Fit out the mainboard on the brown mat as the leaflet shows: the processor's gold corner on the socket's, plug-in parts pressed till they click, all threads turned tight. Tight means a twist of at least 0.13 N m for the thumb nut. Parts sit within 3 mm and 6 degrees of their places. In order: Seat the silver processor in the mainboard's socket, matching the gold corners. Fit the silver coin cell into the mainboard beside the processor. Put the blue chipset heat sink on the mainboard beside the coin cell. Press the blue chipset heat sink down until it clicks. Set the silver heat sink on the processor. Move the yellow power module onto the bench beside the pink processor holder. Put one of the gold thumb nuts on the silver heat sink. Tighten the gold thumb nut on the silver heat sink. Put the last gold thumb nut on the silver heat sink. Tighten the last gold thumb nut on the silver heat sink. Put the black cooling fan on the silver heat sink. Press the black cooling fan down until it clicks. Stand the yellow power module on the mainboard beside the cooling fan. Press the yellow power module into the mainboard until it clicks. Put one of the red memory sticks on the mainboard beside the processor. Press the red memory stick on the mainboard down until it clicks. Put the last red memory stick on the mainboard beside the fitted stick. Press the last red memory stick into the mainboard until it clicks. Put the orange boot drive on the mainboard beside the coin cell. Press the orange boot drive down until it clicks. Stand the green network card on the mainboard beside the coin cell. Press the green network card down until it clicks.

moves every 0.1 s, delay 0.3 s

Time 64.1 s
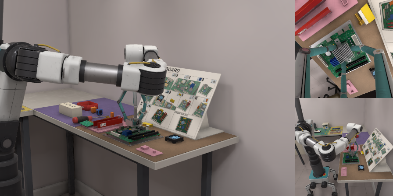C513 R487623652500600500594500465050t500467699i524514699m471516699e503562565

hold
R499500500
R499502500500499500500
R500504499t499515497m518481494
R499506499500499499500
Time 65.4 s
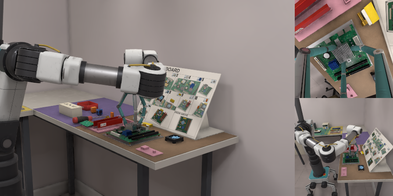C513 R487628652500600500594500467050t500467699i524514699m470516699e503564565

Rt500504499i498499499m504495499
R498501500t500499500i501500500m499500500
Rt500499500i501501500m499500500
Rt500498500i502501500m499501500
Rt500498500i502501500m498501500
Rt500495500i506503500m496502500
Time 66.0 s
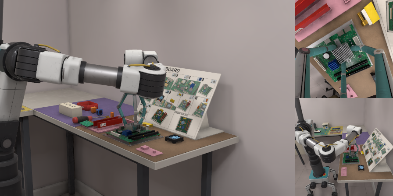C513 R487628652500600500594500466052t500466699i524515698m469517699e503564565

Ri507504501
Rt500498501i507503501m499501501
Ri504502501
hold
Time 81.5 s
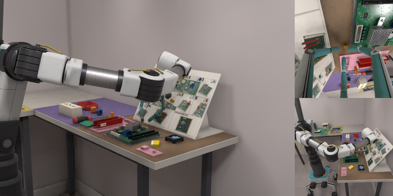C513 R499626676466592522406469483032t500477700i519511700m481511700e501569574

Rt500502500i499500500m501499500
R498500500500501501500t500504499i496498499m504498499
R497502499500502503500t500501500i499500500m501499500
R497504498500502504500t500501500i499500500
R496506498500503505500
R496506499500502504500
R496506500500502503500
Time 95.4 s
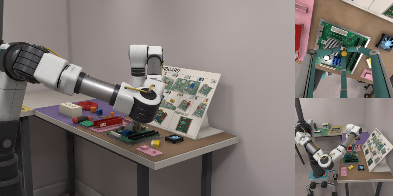C513 R493622644500600501550501413025t500481700i516509699m483509699e498583561

hold
R499500500e500498498
R499500500500498500500e502492495
R499500500500480500500e507475490
R498499500500459500500e511458486
R499499500500442499500e511456486
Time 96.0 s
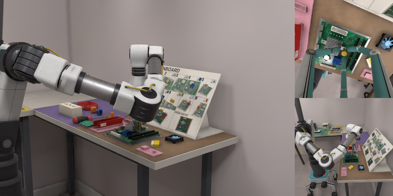C513 R493622644500600500550500413026t500480699i516509699m483509699e498583562

R499499499500434500500
R499499499500430500500
R499499499500429500500
R499499500500428500500
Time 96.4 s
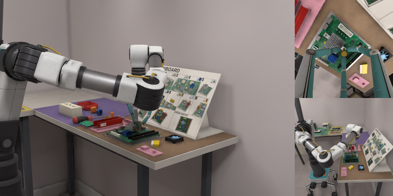C513 R493623644500600500581500442026t500480699i516509699m483509699e501573559

R498499500500428500500
R499499500500428500500
R499499500500428500500t500502500i499500500m501500500
R499498500500428500500t500505500i496498500m504498500
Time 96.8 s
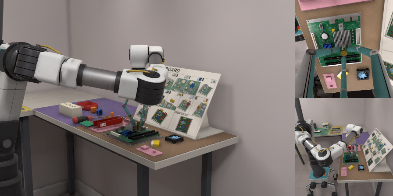C513 R493623644500600500599500515026t500480699i516509699m483509699e502568558

R499498500500430500500
R499498500500448500500t500505500i496498500m504498500
R498499500500472500500t500504500i496498500m504498500
R498499500500508500500t500501500i500500501m500500501
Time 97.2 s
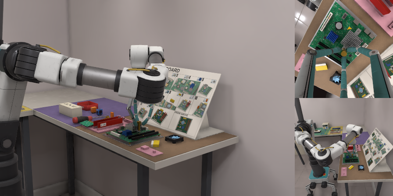C513 R493623644500600500560500580020t500484699i514508699m485508699e502567557

R498499500500538500500t500507497i492495497m508495497
R499499500500559500500t500514494i483489492m517490492
R499499501500570500500t500519492i476486488m524486488
R499498501500574500500i477487489m522486489
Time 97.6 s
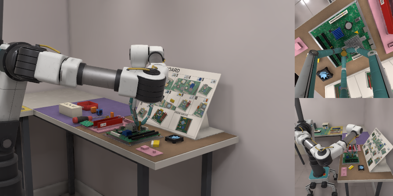C513 R493623644500600500538500592016t500486700i512508700m487508700e502566557

R499498501500576500500t500517494i477488490m521486490
R499498500500576500500i477489490e499503499
R499498500500576500500
R499498500500576500500
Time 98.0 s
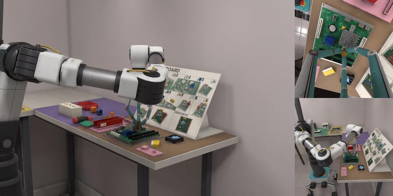C513 R493623644500600500590500543012t500488698i511505699m489507699e502567557

R499498500500577500500
R499498500500577500500
R499498500499577500500e500502500
R498498500499576500500i476490490m521485490e501495498
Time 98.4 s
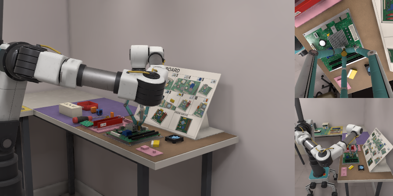C513 R493623644500600500593500463012t500488698i511505699m489507699e502569558

R498498500499576500500
R498498500500576500500
R498498500500577499500
R498498500500577500500e500502498
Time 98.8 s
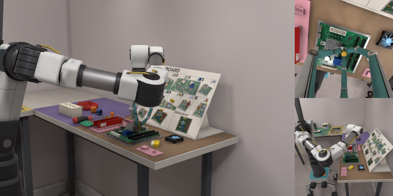C513 R493623644500600500535500406012t500488698i511506699m489507699e502569558

R498498500500577500500
R498498500500576500500
R498498500500576500500e501495497
R498498500500576500500
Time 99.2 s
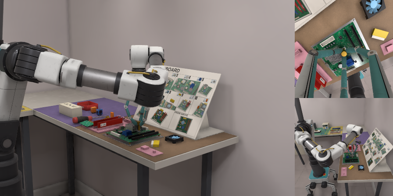C513 R493623644500600500455500411012t500488698i511506699m489507699e502569558

R498498500500577500500
R498498500500577500500
R498498500500577500500
R498498500500576500500i475490489m521484490e499503500
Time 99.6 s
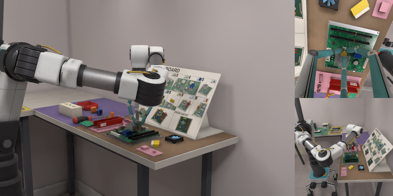C513 R493623644500600500404500473012t500488698i511506699m489507699e502569558

R498498500500576500500
R498498501500576500500
R498498501500574500500
R498498501500556500500
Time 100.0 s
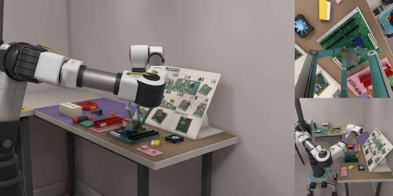C513 R493623644500600500415500553012t500488698i511506699m489507699e502570558

R499498501500534500500
hold
hold
Ri478488490m523488490
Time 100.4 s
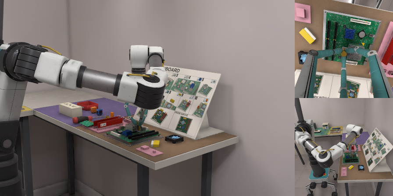C513 R493623644500600500471500596012t500488699i510506699m488506699e501571558

hold
Rt500513495i482490492m519490492
Rt500505498i493496497m507496497
Rt500499500i500501500m499500500
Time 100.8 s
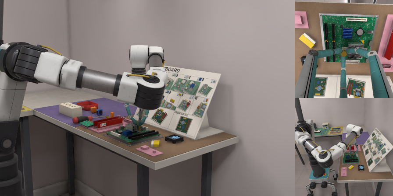C513 R493623644500600500480500598012t500488699i510507699m488505699e501572559

R499498500t500499500i501501500
Rt500499500i501501500m499501500
Rt500499500i502501500m498501500
Rt500498500i502502500m497502500
Rm498501500
Ri502501500m499501500
Rt500498500i502500500m500502500
R499499500500498500500i502500500
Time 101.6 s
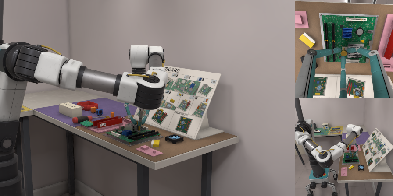C513 R493623644500600500479500598021t500484699i513509699m484507699e501571559

R499499500500480500500i502500500
R499499500500459500500m500501500
R498498500500442500500
R498498500500434500500
R498498500500430500500
R499499500500429500500
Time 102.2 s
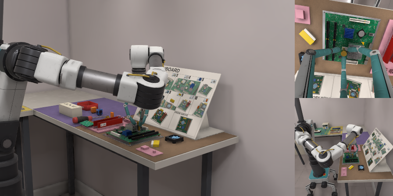C513 R493623644500600500463500593025t500481699i516510699m484509699e501571558

R499499500500428500500
R499499500500428500500
R498498500500428500500e501492497
R498498500500428500500
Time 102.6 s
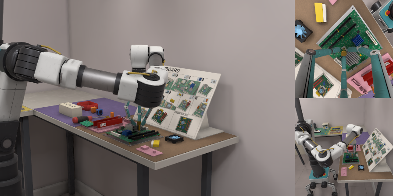C513 R493623644500600500410500544025t500481699i516510699m484509699e502570558

R498498500501428500500
R498499500501428500500
R499499500500428500500
R499499500500429499500
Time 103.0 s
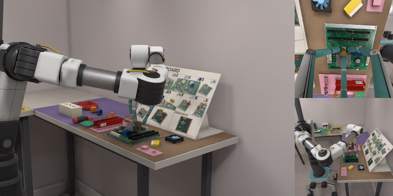C513 R493623644500600500405499469025t500481699i516510699m484509699e502568558

R499499500500429499500
R498499500500428500500
R499499500500428500500
R499498500500428500500
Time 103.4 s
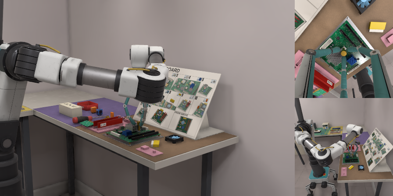C513 R493623644500600500454500411025t500481699i516510699m484509699e502566558

R499498500500428500500
R499498500500428500500
R498499500500428500500
R499499500500428500500
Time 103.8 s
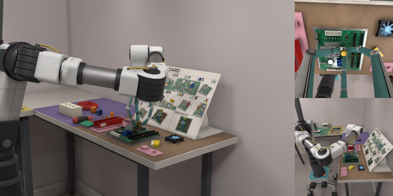C513 R493623644500600500530500405025t500481699i516510699m484509699e502565558

R498499500500428500500
R499499500500429500500e501494497
R499499500500429500500
R499498500500428500500
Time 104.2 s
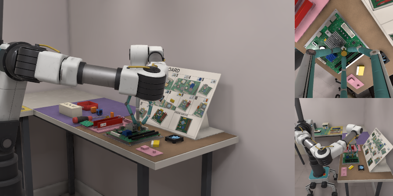C513 R493623644500600500589500454025t500481699i516510699m484509699e503564557

R498498500500428500500
R498499500500428500500t500501500i499499500m501499500
R498499500500428500500t500504500i497498500m504498500
R499499500500431500500
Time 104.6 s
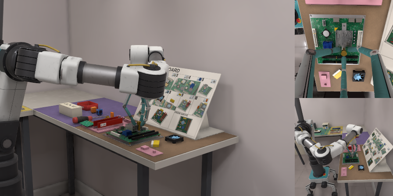C513 R493623644500600500596500529025t500481699i516510699m484509699e503562557

R499498500500448500500t500504500i497498500m504498500
R499498501500472500500t500504500i497498500m504498500
R499499501500507500500i497498500m499500500
R498499501500538500500t500499500i501500500m501500500
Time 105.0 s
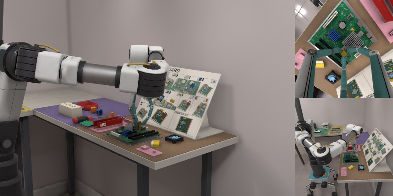C513 R493623644500600500548500588019t500485699i514508699m487508699e503562557

R498499500500559500500t500506497i492496497m510495496
R499499500500570500500t500513495i485492494m517490493
R498499500500574500500t500516495i482490493m519488492e499502499
R498498500500576500500t500512496i484492494m515489494
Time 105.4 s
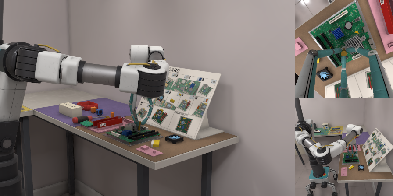C513 R493623644500600500540500592016t500486699i513507699m487507700e503562557

R498498500500576500500
R499498500500576500500t500513496i483492493m516487493
R499498500500577500500t500512496i484492494m514488493
R499498500500577500500i483492493m515487493
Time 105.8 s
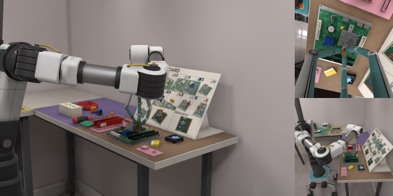C513 R493623644500600500593500538013t500488698i511506699m490508699e503563557

R498498500500577500500i484492494m514488494
R498498500500576500500t500514495i482491492m516486492e500502499
R498498500500576500500t500513496i483492494m515487493
R498498500500576500500t500512496i484492494m514488494
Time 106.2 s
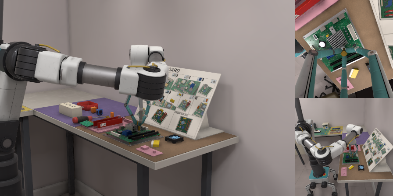C513 R493623644500600500590500457013t500488698i511506699m489507699e503564557

R498498500500577500500
R498498500500577500500
R498498500500577500500t500513496i483492493m515487493
R498498500500576500500t500515495i480491492m517485492
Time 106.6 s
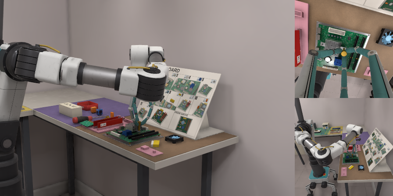C513 R493623644500600500530500405013t500488699i511506699m489507699e502565557

R498498500500576500500t500517493i478489490m519484490
R498498500500576500500t500515495i481491492m517485492
R498498500500577500500t500517494i479490491m519484491e499503500
R498498500500577500500t500518493i477489490m520483489
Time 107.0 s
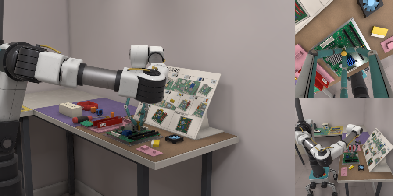C513 R493623644500600500449500414013t500487699i511506699m489507699e502567557

R499498501500577500500
R499498501500576500500i478489490
R499498501500576500500
R499498500500574500500
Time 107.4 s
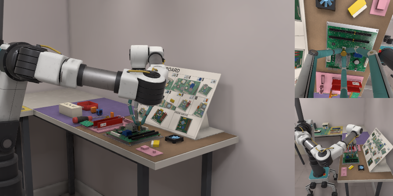C513 R493623644500600500402500479012t500487699i511506699m489506699e502568557

R499498500500556500500
R499498500500534500500
Rt500515495i481491492m517485492
Rt500512496i485493494m513487493
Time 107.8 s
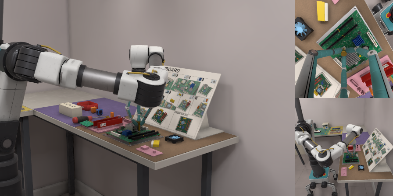C513 R493623644500600500418500557012t500488698i511506699m489506699e502570558

hold
hold
R499498500500523500500t500510497i488494495m511489495
R499498500500542500500t500504499i495498498m504496498e500501499
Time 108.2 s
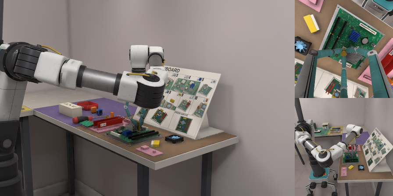C513 R493623644500600500438500578012t500487699i511506699m489506699e501571558

R499498500500541500500t500499500i501500500m499500500
R499498500500527500500t500499500i501501500m499500500
Rt500498500i501501500m498501500
Rt500498500i501501500m498501500
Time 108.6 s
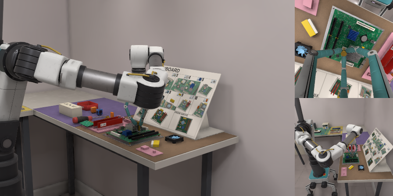C513 R493623644500600500453500588013t500487699i511506699m489507699e501571558

Rt500497500i502501500m498501500
Rt500499500
R498499500500496500500t500498500i502502500m498501500
R498499500500477500500
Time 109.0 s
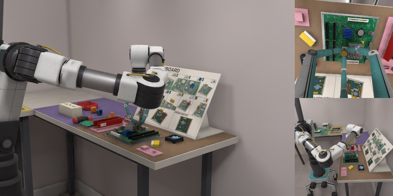C513 R493623644500600500475500597018t500485699i514507699m486508699e501571558

R498499500500454500500
R498499500500437500500t500499500
R499499500500429500500i501500500
R499499500500426500500
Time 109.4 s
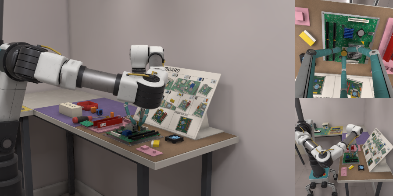C513 R493623644500600500469500595024t500482699i516509699m484509699e501571558

R499499500500424500500
R498498500500423500500
R498498500500423499500
R498498501500424499500
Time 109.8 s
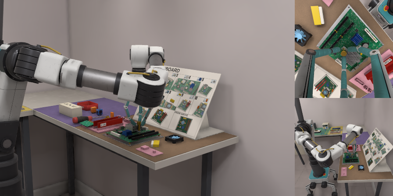C513 R493623644499600500415500552025t500481699i517509699m484509699e502570558

R499499501500424500500
R499499500500424500500e501493496
R499499500500423500500
R498498500501423500500
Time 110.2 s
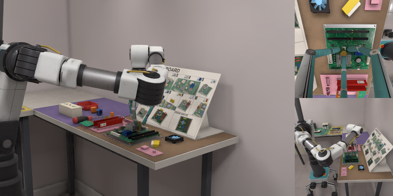C513 R493623644500600500404500472025t500481699i517509699m484509699e502568558

R498498500500423500500
R498499500500424500500
R499499500500424500500
R499499500500424500500
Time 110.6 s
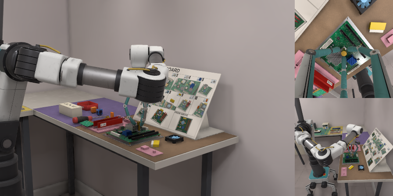C513 R493623644500600500456500410025t500481699i517509699m484509699e502566558

R499499500500424500500
R499499500500424500500
R499499500500423500500
R499498500500423500500
